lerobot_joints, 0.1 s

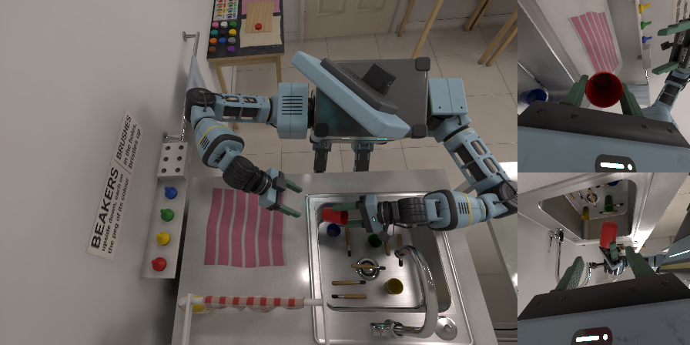R joints 8 114 40 115 154 -58 116, 430 -221 1146, 13 76 -64, -99 3 -17, 75. L joints 111 30 -74 113 102 -39 44, 440 -84 1057, -1 -91 -42, -53 -35 77, 55. Torso joints 377. Base. Camera 743 -216 1975, -44 -14 -89, -9 99 -11
{"right_j1.pos": 7.6, "right_j2.pos": 114.2, "right_j3.pos": 39.8, "right_j4.pos": 114.8, "right_j5.pos": 154.2, "right_j6.pos": -58.4, "right_j7.pos": 116.1, "right_grip.pos": 68, "left_j1.pos": 111.4, "left_j2.pos": 30.5, "left_j3.pos": -74.2, "left_j4.pos": 113.2, "left_j5.pos": 101.7, "left_j6.pos": -39.3, "left_j7.pos": 43.7, "left_grip.pos": 50, "t1.pos": 376.5, "forward.pos": 0.0, "left.pos": 0.0, "turn_left.pos": 0.0}

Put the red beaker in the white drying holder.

{"right_j1.pos": 7.9, "right_j2.pos": 114.2, "right_j3.pos": 39.9, "right_j4.pos": 114.7, "right_j5.pos": 154.3, "right_j6.pos": -58.6, "right_j7.pos": 116.3, "right_grip.pos": 68, "left_j1.pos": 111.8, "left_j2.pos": 30.6, "left_j3.pos": -75.2, "left_j4.pos": 114.9, "left_j5.pos": 97.0, "left_j6.pos": -32.4, "left_j7.pos": 53.8, "left_grip.pos": 48, "t1.pos": 374.6, "forward.pos": -0.3, "left.pos": 0.0, "turn_left.pos": 0.0}
